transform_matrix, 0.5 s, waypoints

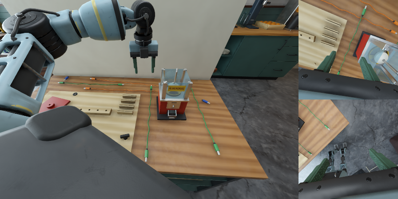R 378 -280 405, -1 1 -100, 0 -100 -1, 110. L 530 306 256, 1 0 -100, 60 -80 0, 66. Base. Head 32 45. Camera 154 43 520, 60 37 -71, 53 -85 0
right matrix: 1.000 0.004 -0.009 0.378 0.004 -1.000 0.007 -0.280 -0.009 -0.007 -1.000 0.405; gripper: 0.110
left matrix: 0.802 0.597 0.005 0.530 0.597 -0.802 -0.001 0.306 0.004 0.004 -1.000 0.256; gripper: 0.066
base: 0.000 0.000 0.000
head: 0.560 0.789

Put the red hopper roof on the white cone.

right matrix: 1.000 0.003 -0.009 0.378 0.003 -1.000 0.006 -0.281 -0.009 -0.006 -1.000 0.405
left matrix: 0.587 0.809 -0.001 0.427 0.809 -0.587 -0.006 0.458 -0.006 0.003 -1.000 0.196
